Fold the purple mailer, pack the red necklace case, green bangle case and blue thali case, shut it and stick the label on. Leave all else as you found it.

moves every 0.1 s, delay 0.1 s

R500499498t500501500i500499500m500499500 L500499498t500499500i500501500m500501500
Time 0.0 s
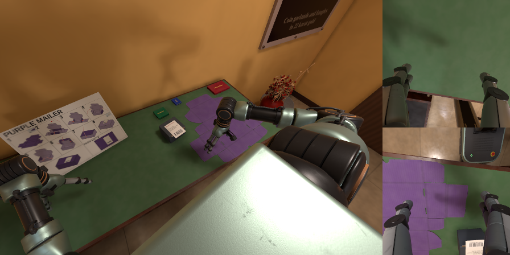C552 R534658348500600500422500437126t500425646i512574647m488574647e603584311 L376658287500600500578500563126t500575645i512426647m488426647e424620227 E461552

R496498495498510502500t500502500 L509498490503500496500t500491500i500509500m500509500
R489497491496525504500t500510504i500492503m500492503 L523497478508500490500t500493502i500504501m500504501
R485496487494535505500t500503500i500497500m500497500 L532497469512500486500t500487504i500510503m500510503
R484496485493538505500t500504499i500496499m500496499 L534496466513500484500t500496499i500505499m500505499
R483497485491539504500t500507497i500492498m500492498 L535496466513500484500t500493498i500509499m500509499
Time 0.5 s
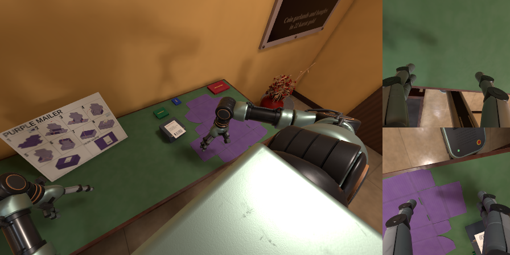C552 R528657343492599493403491478119t500431647i512568648m488568648e602586310 L388657276517598514576478561110t500563648i512436649m488436649e424626209 E461552

R483498486490539504500t500507500i500498500m500498500 L536496467513500484500t500496497i500507498m500507498
R483498487489538503500t500510502i500492502m500492502 L536497467513500483500t500494499i500510499m500510499
R484497486488537502500t500499500i500497500m500497500 L536497467513500483500t500494500i500511500m500511500
R484497486487536501500t500506499i500491499m500491499 L535496468513500484500t500493500i500512500m500512500
R484498487487536500500t500506498i500492498m500492498 L535496468513500484500t500492500i500512500m500512500
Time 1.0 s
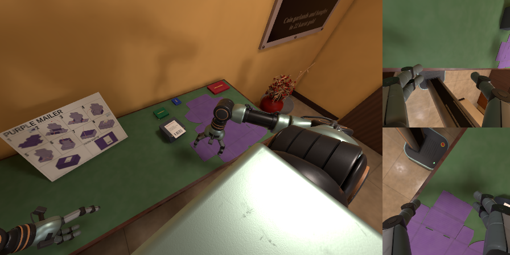C552 R520656337480597484410489542104t500439647i512560648m488560648e600591308 L405655261541585533566447553090t500556646i512449647m488449647e421625179 E461552

R483498487486537499500t500508499i500491499m500491499 L527497476510500487500t500493500i500512500m500512500
R484498487484536499500t500507500i500489500m500489500 L512498489t500493500i500512500m500512500
R484498488483535498500t500506500i500488500m500488500 Lt500492500i500512500m500512500
R484499489483534497500t500506500i500494500m500494500 L500500501500500499500t500491500i500512500m500512500
R483498487482535496500t500507500i500495500m500495500 Lt500491500i500512500m500512500
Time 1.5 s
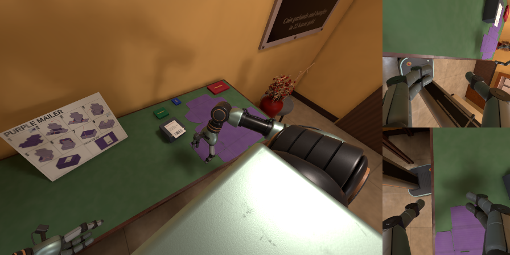C552 R509655330467591473461513591076t500451646i512544647m488544647e596601303 L414654254552574542558433547058t500543646i512468647m488468647e418616158 E461552

R483498486481535496500t500508500i500494500m500494500 Lt500489500i500505500m500505500
R484498485480534495500t500508500i500488500m500488500 Lt500488500i500505500m500505500
R485498486479533495500t500508500i500489500m500489500 L501499498t500488500i500504500m500504500
R484498487478532494500t500511500i500488500m500488500 Lt500495499i500503499m500503499
R484498487477531493500t500512500i500494500m500494500 Lt500489497i500511497m500511497
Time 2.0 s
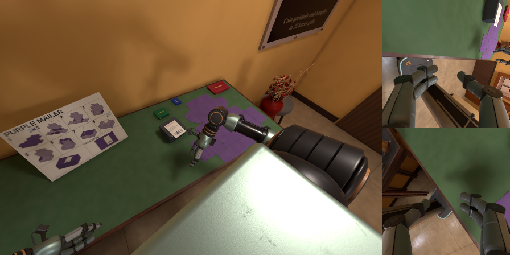C552 R500654323456582464522549584051t500463646i512531647m488531647e591609298 L414654254552574542558433547034t500528646i512477647m488477647e418616158 E461552

R483498487477530492500t500512500i500495500m500495500 Lt500496500i500501500m500501500
R484498487477529492500t500507500i500495500m500495500 Lt500494499i500504500m500504500
R488498490482522494500t500505500i500495500m500495500 Lt500487496i500508498m500508498
R495498494491510497500i500498500m500498500 Lt500500501i500497501m500497501
R500499498498503499500t500509498i500494499m500494499
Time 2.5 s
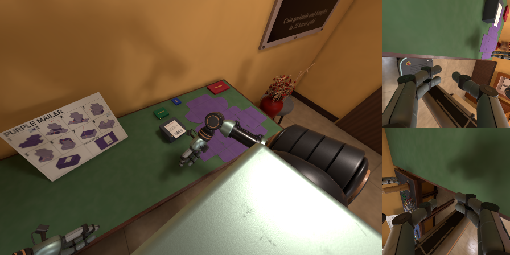C552 R493654317448574458558567547032t500475646i512524647m488524647e586615294 L414654254552574542558433547014t500516643i512485645m488485645e419616158 E461552

Rt500501500i500499500m500499500
Rt500507498i500494499m500494499
Rt500498500i500500501m500500501
Lt500501500
R501498498t500497501i500502500m500502500 L501499498
Rt500498501i500501500m500501500
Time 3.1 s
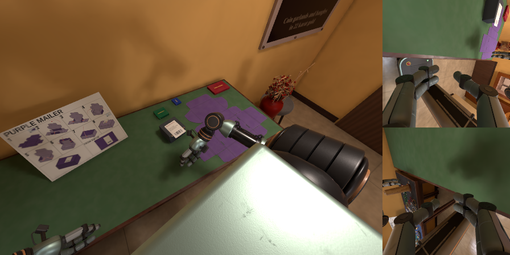C552 R493654317448574458558567547026t500478645i512521647m488521647e586614293 L414654254552574542558433547027t500523646i512478647m488478647e419616158 E461552

R501499499
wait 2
R500498499 L500498499
R501493499e500494500 L500493499e500494500
R501485499e500486500 L501485499e500486500
R501478499e501480501 L501478499e499480500
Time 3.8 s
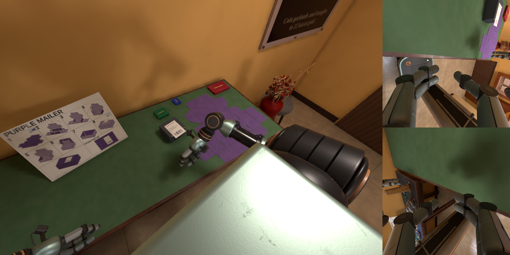C552 R493653317448574458558567547028t500477645i512522647m488522647e587614294 L414653254552574542558433547028t500523646i512478647m488478647e418615158 E461552

R501475499e501478502 L501475499e498478499
R501476499e501478502 L500476499e498478499
R500480499e499480499 L500480499e501480501
R500488499e497486496 L501488499e504486502
L501496499
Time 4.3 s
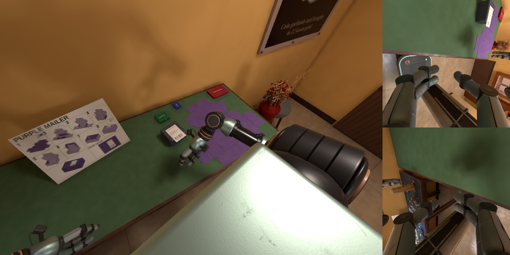C552 R493652317448574458558567547028t500477645i512522647m488522647e587614294 L414652254552574542558433547028t500523646i512478647m488478647e417615157 E461552

hold
hold
hold
hold
B500498500
B499492498
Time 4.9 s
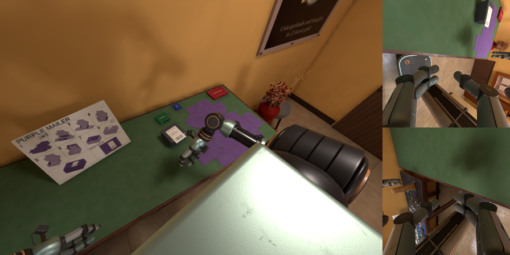C552 R493653317448574458558567547028t500477645i512522647m488522647e587614293 L414654254552574542558433547028t500523646i512478647m488478647e419615158 E461552

B498484496
B497475494
R505500502 B496466492
B495458490
B494451489
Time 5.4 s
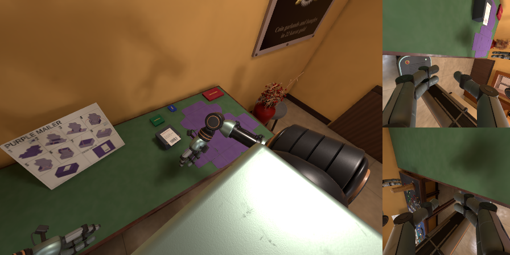C552 R494653318448575458558567547028t500477645i512522647m488522647e591614295 L415654254552574542557433547028t500523646i512478647m488478647e422615160 E461552

B494446488
B493439486
B492435485
B491432484
B492432484
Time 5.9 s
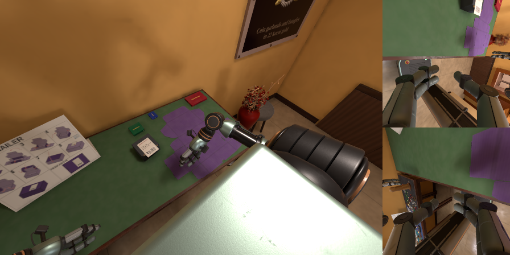C552 R494653317448575458558567547028t500477645i512522647m488522647e588614294 L415654254552574542557433547028t500523646i512478647m488478647e419615158 E461552

B492429483
B491430483
B491432484
B492434485
B493437485
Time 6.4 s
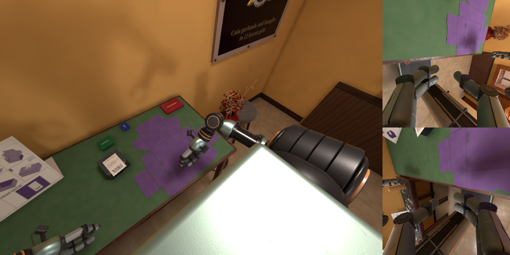C552 R493653317448574458558567547028t500477645i512522647m488522647e586614293 L414654254552574542558433547028t500523646i512478647m488478647e418615157 E461552

B493442486
B493447487
B494454489
B496461491
B497468493
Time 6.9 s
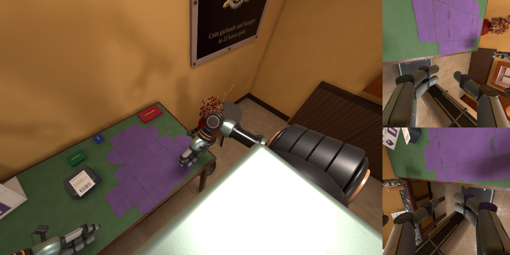C552 R493653317448574458558567546028t500477645i512522647m488522647e587614294 L414653254552574542558433547028t500523646i512478647m488478647e419615158 E461552

B497476495
B498485496
B499494498
hold
hold
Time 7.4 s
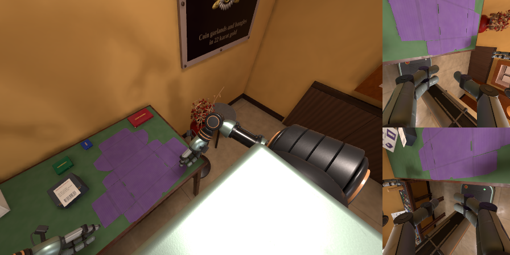C552 R492653317448574458558567546028t500477645i512522647m488522647e585614293 L414653254552574542558433547028t500523646i512478647m488478647e417615157 E461552

hold
hold
hold
L502499500
hold
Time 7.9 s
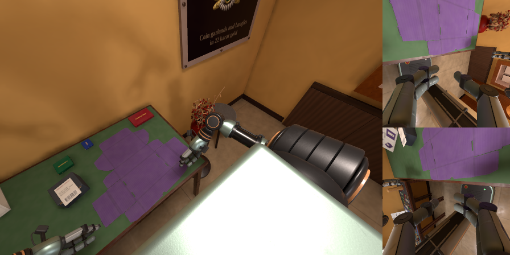C552 R493653317448574458558567547028t500477645i512522647m488522647e586614293 L414654254552574542558433547028t500523646i512478647m488478647e418615158 E461552

hold
R497511517504499496500 L490514507496499505500
R494524536508498493500 L481528516491498509500
R491529544509498491500 L478534521489497511500
R491529544509497490500 L477534521489497511500
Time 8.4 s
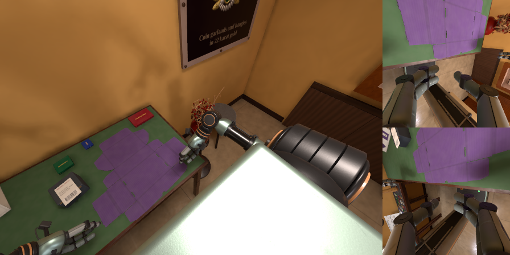C552 R491660328454580463561560552028t500477645i512522647m488522647e573621296 L409662259545581537562442553028t500523646i512478647m488478647e425624173 E461552

R492528543509497490500 L477535520489496512500
R492528542510497490500 L477535518489496512500
R493528542510497490500 L478534517489497513500
R492528543510497490500 L477534519489497513500
R492529543510498490500 L477534520490496513500
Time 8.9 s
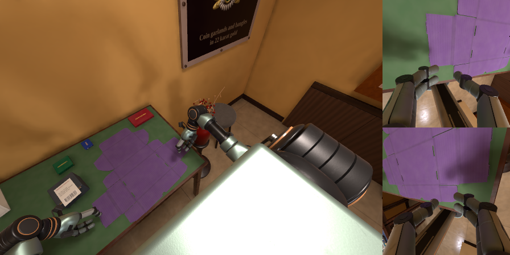C552 R488675348469591473566541562028t500477645i512522647m488522647e554624301 L397679267527594523567465565028t500523646i512478647m488478647e431629192 E461552

R492529543510498490500 L479532518491496512500
R492528542510497490500 L487520511494498508500
R493525539509497491500
R496516525507498494500 L499500498
R499505509
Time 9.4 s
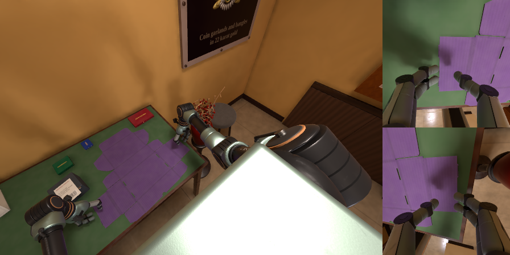C552 R484692372488598486568518571028t500477645i512522647m488522647e530617313 L389692274512599511568484571028t500523646i512478647m488478647e433629206 E461552

hold
hold
R500510498 L501511498
R499521497 L501521498
R498519496 L501519499
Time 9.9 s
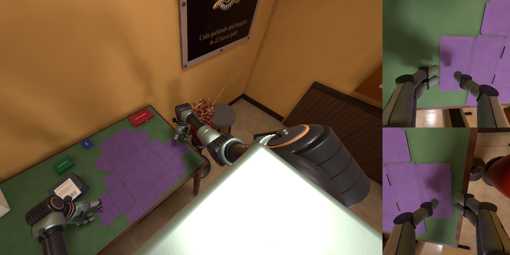C552 R484695373489599488568516572028t500477645i512522647m488522647e528617314 L389696274511599511568484571028t500523646i512478647m488478647e433629207 E461552

R498510497 L501511500
R499503497 L503504501
R498500496 L505501502
R497501495 L505501503500499500500
R497501496 L504501503
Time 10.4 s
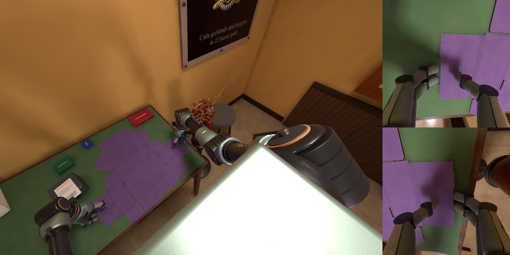C552 R482700372489599489568515572028t500477645i512522647m488522647e526616314 L390700275511599511568484571028t500523646i512478647m488478647e434629208 E461552

L503501502
R500501496m500499500 L502501500
R502500491 L502501496501501500500
R506501484499502500500 L502501492501502500500m500501500
R510501478500503500500m500499500 L503501488500503499500
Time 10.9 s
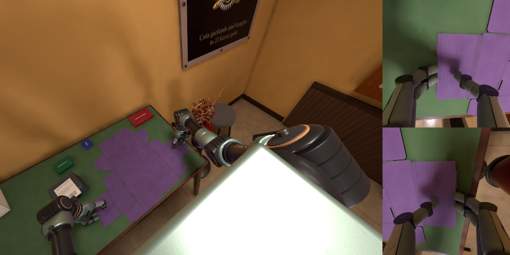C552 R482699371489599489568515572028t500477645i512522647m488522647e527618312 L390700275510599511568485571028t500523646i512478647m488478647e435629208 E461552

R512501474500503500500i500499500 L503501485500503499500
R513501470499504501500 L502501483500503500500
R513500469499504501500 L502501482500504500500
R513501469499504500500 L502501483500504499500
R513501470499504500500 L502501483500504499500
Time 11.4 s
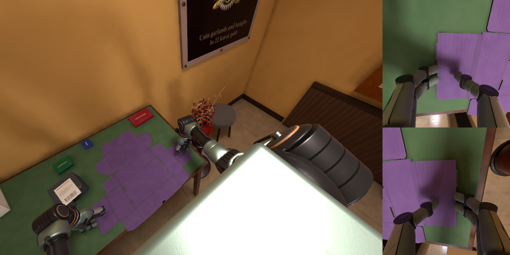C552 R488699358489599491572515567029t500477645i512522647m488522647e538626299 L391700268511599511572485567027t500523646i512479646m488479646e435630202 E461552

R512501471499504500500m500499500 L502501484500504499500m500499500
R512501472499503500500 L503501485500503500500m500499501
R510501476499503501500 L503501487500503500500
R508501481m500499500 L502501489
R504501489499501500500 L502501493500501499500i500499500m500498501
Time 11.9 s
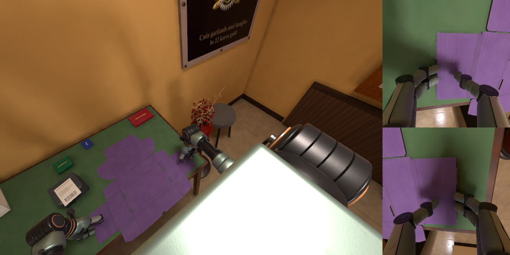C552 R494699345488599491577515563028t500477645i512522647m488522646e548630287 L391700261511599510577485562027t500523646i512478647m488479646e435630195 E461552

hold
R500501497
hold
Ri500499500 E502500
Li500499501m500497501 E518501
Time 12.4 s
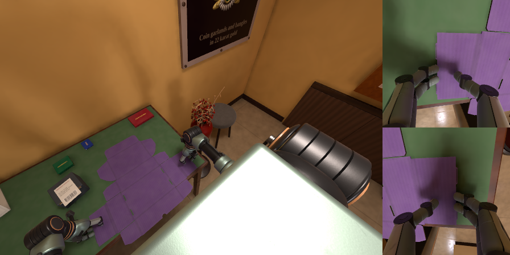C552 R495699342488599491577515562028t500477645i512522647m488522646e549630285 L391700260512599510577484562028t500523646i512478646m488479647e435630194 E461552

E547501
E581502
E607503
E615504
Rm500499501 E605503
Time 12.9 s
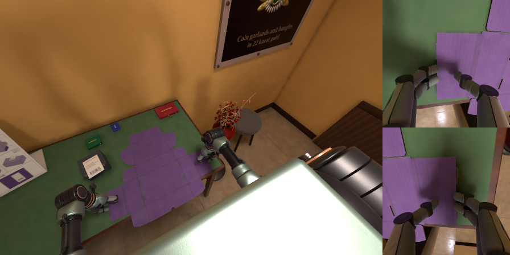C553 R527699339486599495591515538028t500477645i512522647m488522646e563630269 L404699289514599506591484538028t500523646i512478647m488478647e428630213 E477552

Li500499500 E579502
hold
hold
Lm500497500
hold
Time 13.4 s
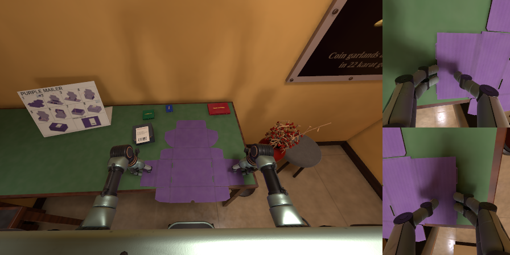C553 R568699320485599500599515500028t500477645i512521647m488522647e574630241 L435699321516599500599484499028t500523646i512478647m488478647e428630242 E500553

hold
Ri500501500 Lm500497501
hold
R500500498 L498499498
R503498498 L495497498
R504489496 L495488496
R501473493500500502500m500501499 L500472492500500498500i500501500m500501500
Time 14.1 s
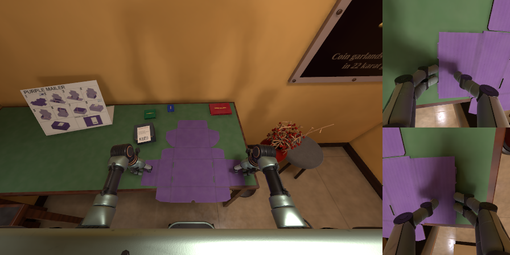C553 R569698319485599500599515499028t500477645i512522647m488521647e574629240 L434698321516599500599484499029t500523646i512477647m488476647e427630242 E500553

R493468484500500506500 L508468482500500494500
R483478471500500510500 L518478468500500490500m500502500
R477490462500500512500m500501500 L525490459500500487500
R473494458500500514500 L528495456500500486500
R473495459500499515500 L528496456499499486500
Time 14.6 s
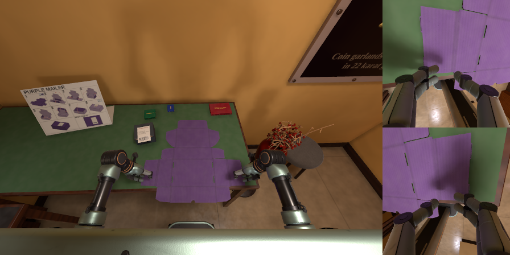C553 R559687304468595501595532499028t500477645i512522647m488522646e581628224 L445687304533594500594467499028t500523646i512478647m488477647e422629225 E500553

R473496460500499514500 L527496458499499486500
R478497467500500512500 L522497465500500489500
R489498483 L511498482500500494500
hold
hold
